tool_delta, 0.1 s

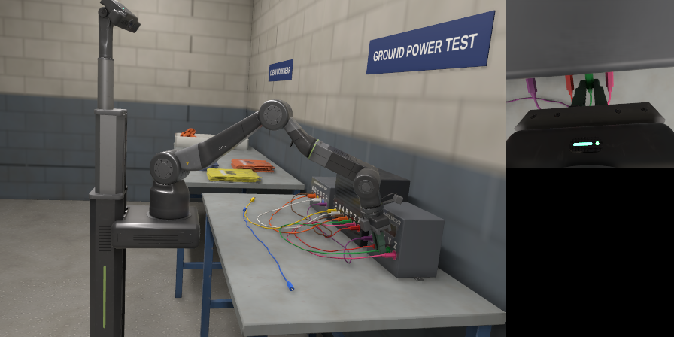R 441 456 1292, 32 94 7, 19 0 -98, 14. Base. Camera 1370, 1 17 99, 100 -7 0

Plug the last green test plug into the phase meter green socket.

R499500501499502500515 B500500500
